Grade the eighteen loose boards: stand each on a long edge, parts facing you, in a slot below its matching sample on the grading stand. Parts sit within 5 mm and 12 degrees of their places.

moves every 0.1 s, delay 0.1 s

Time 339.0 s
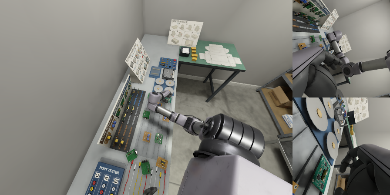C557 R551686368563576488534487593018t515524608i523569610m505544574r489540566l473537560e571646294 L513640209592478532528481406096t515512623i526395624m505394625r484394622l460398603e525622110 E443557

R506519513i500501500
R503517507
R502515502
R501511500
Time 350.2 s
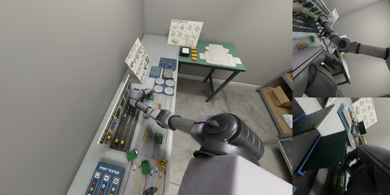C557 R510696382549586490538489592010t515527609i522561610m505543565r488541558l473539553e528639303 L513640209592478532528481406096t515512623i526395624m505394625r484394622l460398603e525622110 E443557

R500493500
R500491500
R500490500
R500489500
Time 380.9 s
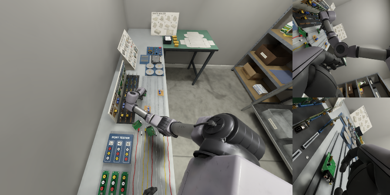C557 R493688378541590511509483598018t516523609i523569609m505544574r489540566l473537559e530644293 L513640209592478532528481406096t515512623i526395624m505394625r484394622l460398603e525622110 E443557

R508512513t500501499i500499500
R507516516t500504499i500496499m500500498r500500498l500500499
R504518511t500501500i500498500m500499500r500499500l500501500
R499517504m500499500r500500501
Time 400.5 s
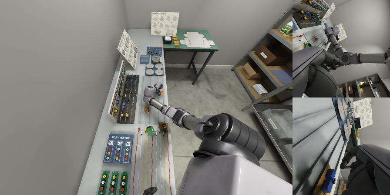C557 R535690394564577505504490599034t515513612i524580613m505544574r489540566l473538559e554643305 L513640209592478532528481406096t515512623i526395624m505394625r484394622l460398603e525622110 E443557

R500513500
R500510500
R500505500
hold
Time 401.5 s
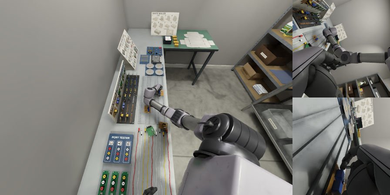C557 R535695395564577505504490599028t515517609i524576610m505544574r489540566l473538559e552643305 L513640209592478532528481406096t515512623i526395624m505394625r484394622l460398603e525622110 E443557

Rt500506500i499495500
Rt500504499i500498499
Rt501506499i500495498m500500497r500500498l500500498
Rt501509498i499492497r500500497
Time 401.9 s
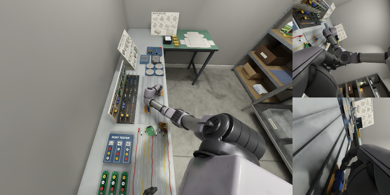C557 R535695395564577505504490599024t515519609i523574610m505544574r489540566l473538559e552643305 L513640209592478532528481406096t515512623i526395624m505394625r484394622l460398603e525622110 E443557

Rm500500497r500500497l500500497
Ri499491497m500500497r500500497
Rm500500497r500500497l500500498
Rm500500497r500500497l500500498
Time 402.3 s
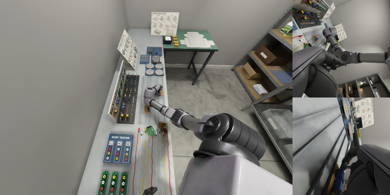C557 R535695395564577505504490599023t515520609i523573609m505544570r489540562l473538556e552643305 L513640209592478532528481406096t515512623i526395624m505394625r484394622l460398603e525622110 E443557

hold
R500495500t502509498m500500497r500501497l500501498
R498490499500500501500
R489483493501500509500m500500497r500501498l500501498
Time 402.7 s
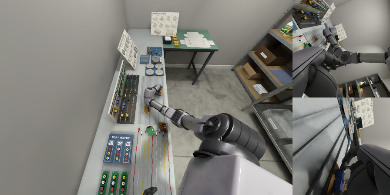C557 R535695394564577505504490599023t515520609i523573609m505544567r489540559l473538554e553643305 L513640209592478532528481406096t515512623i526395624m505394625r484394622l460398603e525622110 E443557

R479479485501500519500
R467479476502499526500m500501498r500501499l500501498
R457481470502499529500
R451484467502499530500
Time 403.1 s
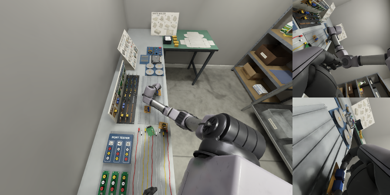C557 R525687389543590508505489599024t515520609i523573609m505544564r488542557l472539551e560645301 L513640209592478532528481406096t515512623i526395624m505394625r484394622l460398603e525622110 E443557

R451488468501499529500
R451491467501499529500
R451493467502500529500
R451495467502500530500
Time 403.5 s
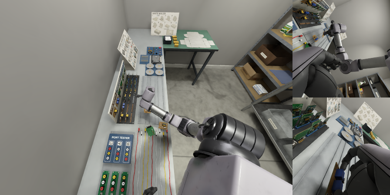C557 R502681374500599511509489599024t515520609i523573609m505545563r488542556l472540551e562649291 L513640209592478532528481406096t515512623i526395624m505394625r484394622l460398603e525622110 E443557

R450496467502499531500
R452499468502499531500
R451500468502499533500
R459504472502499533500
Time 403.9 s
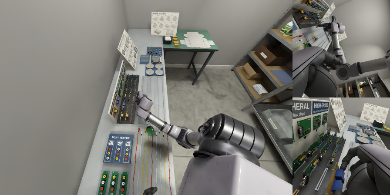C557 R479679360456589514513491599024t515520609i523573609m505545563r488542556l472540551e558653275 L513640209592478532528481406096t515512623i526395624m505394625r484394622l460398603e525622110 E443557

R469506479502499531500
R483506487502498520500
R494503495
hold
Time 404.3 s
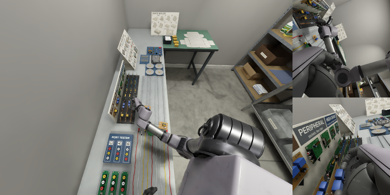C557 R464680351425564515515493599024t515520609i523573609m505545563r488542556l472540551e557654265 L513640209592478532528481406096t515512623i526395624m505394625r484394622l460398603e525622110 E443557

hold
R493509502498500497500
R487517503496500494500
R489517503497500495500
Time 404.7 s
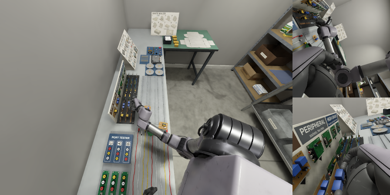C557 R463682351425565514514494599024t515520609i523573609m505545563r488542556l472540551e556654265 L513640209592478532528481406096t515512623i526395624m505394625r484394622l460398603e525622110 E443557

R496514501
R500511498
R499508497
R499507500496500500500
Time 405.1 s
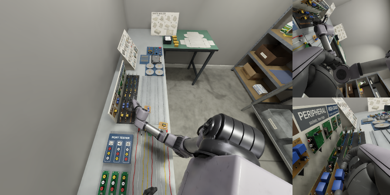C557 R460688351428568513514496599024t515520609i523573609m505545563r488542556l472540551e552653266 L513640209592478532528481406096t515512623i526395624m505394625r484394622l460398603e525622110 E443557

R500506503492500500500
R501503503494500500500
Rt502509497i499492498r500501500
hold
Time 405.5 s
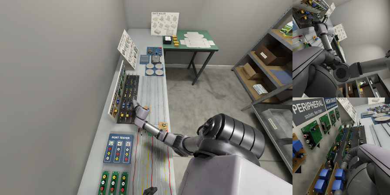C557 R460690351428569508514504599024t515520609i523573609m505545563r488542556l472540551e551653268 L513640209592478532528481406096t515512623i526395624m505394625r484394622l460398603e525622110 E443557

hold
Rt501507498i499494499
Rt501502500i500498500
Rt500499500i500501500
hold
Rt500499500
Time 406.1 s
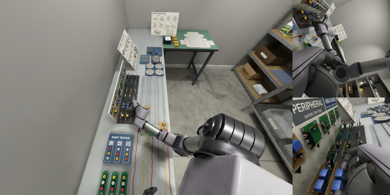C557 R460690351428569508514503599026t515519609i523575609m505545563r488543556l472540551e551653268 L513640209592478532528481406096t515512623i526395624m505394625r484394622l460398603e525622110 E443557

Rt500499500i500501500
Rt500497500i500503501
Rt500497501i500504502
Rt500497501i500502501m500499502r500499502l500499502
Rm500499506r500499505l500499504
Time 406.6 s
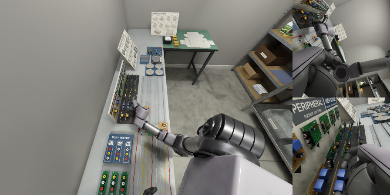C557 R460691351428569508514504599030t515516609i524578610m505545563r488543556l472540551e551653268 L513640209592478532528481406096t515512623i526395624m505394625r484394622l460398603e525622110 E443557

Rr500499505l500499504
R504496499500498499500m500500505r500499505l500499504
R510492498501495497500m500500504r500498504l500499504
R516491496504485492500m500500504r500499503
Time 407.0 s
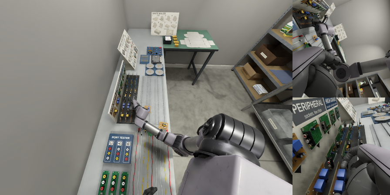C557 R460690351428569507513503599032t515514610i524578611m505544569r488541562l473538555e552653268 L513640209592478532528481406096t515512623i526395624m505394625r484394622l460398603e525622110 E443557

R518491492506474488500m500500503r500499502l500500502
R520491488507467484500m500500502
R520493484508465483500r500500501l500500501
R520495482508462482500
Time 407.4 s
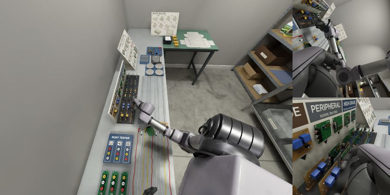C557 R469686347441580491479496598032t515514610i524578611m505544573r489540565l473538558e563653273 L513640209592478532528481406096t515512623i526395624m505394625r484394622l460398603e525622110 E443557

R521496482508462482500r500500501
R520496482508463482500
R520497480508462481500
R519499481508463482500
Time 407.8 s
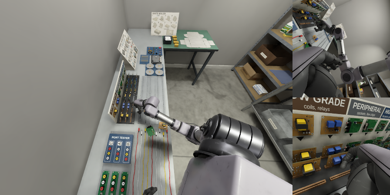C557 R479685339475594478429498571032t515514610i524578611m505544574r489540566l473538559e573649283 L513640209592478532528481406096t515512623i526395624m505394625r484394622l460398603e525622110 E443557

R519499481508463484500
R518499482509463493500
R517500484509463504500
R518501485508463511500
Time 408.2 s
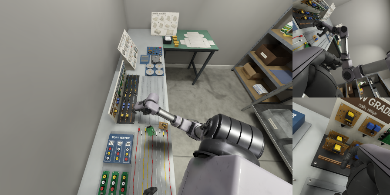C557 R488684330505599487403508522032t515514610i524578611m505544574r489540566l473538559e576648288 L513640209592478532528481406096t515512623i526395624m505394625r484394622l460398603e525622110 E443557

R517501486507462515500
R516502486506462517500
R515502486506462517500
R514502487506464517500
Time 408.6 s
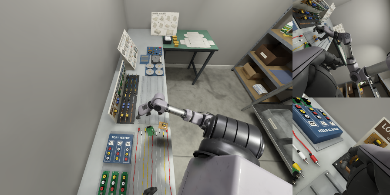C557 R496685323486599498410486458032t515514610i524578611m505544574r489540566l473538559e596634301 L513640209592478532528481406096t515512623i526395624m505394625r484394622l460398603e525622110 E443557

R514502488507464517500
R514502490507464516500
R513503490506462516500
R511503490507462516500
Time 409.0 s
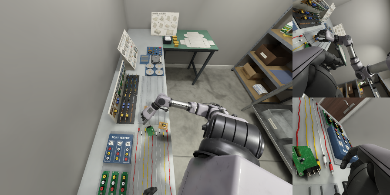C557 R500685318466594496444476420032t515514610i524578611m505544574r489540566l473538559e599628308 L513640209592478532528481406096t515512623i526395624m505394625r484394622l460398603e525622110 E443557

R509504491507464516500
R507504494506465515500
R505504497505470512500
R502503499503482507500
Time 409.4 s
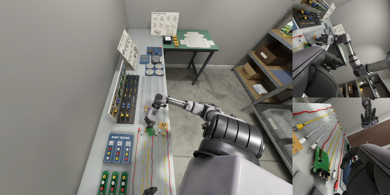C557 R504686313450584481501479402032t515514610i524578611m505544574r489540566l473538559e592631308 L513640209592478532528481406096t515512623i526395624m505394625r484394622l460398603e525622110 E443557

hold
hold
hold
hold
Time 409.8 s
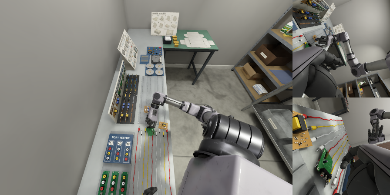C557 R504687313448581475518482403032t515514610i524578611m505544574r489540566l473538559e589634308 L513640209592478532528481406096t515512623i526395624m505394625r484394622l460398603e525622110 E443557

hold
R500503497t501504499i500497499
R500505493500500499500t500507499i499493499
R501506491t500510499i499490499
R501506492t500505500i499495500
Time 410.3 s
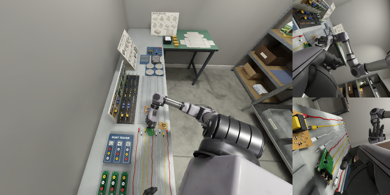C557 R504688311448582475518482403026t515518609i523575610m505544574r489540566l473538559e588635306 L513640209592478532528481406096t515512623i526395624m505394625r484394622l460398603e525622110 E443557

R501507492499499499500t500503500i499495500
R500508493i499496500
R500512495t500501500
R500515497t500502500
